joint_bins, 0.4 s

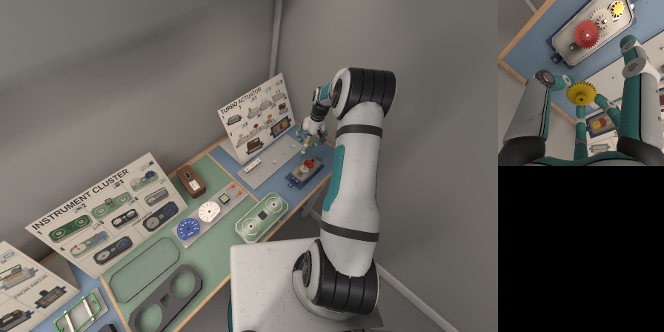R joints 15 52 81 0 46 -54, 664 -165 980, 0 0 -100, 78 63 0, 46, tips 0 -30 147, 90 -29 145, 18 26 146, -19 25 146, -93 -30 144. Torso joints 829. Camera 15 179 1763, 56 -5 -83, -9 -100 0

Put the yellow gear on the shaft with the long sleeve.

139 120 153 128 111 117 51 128 128 128 128 128 128 128 128 128 128 128 128 129 128 129 128
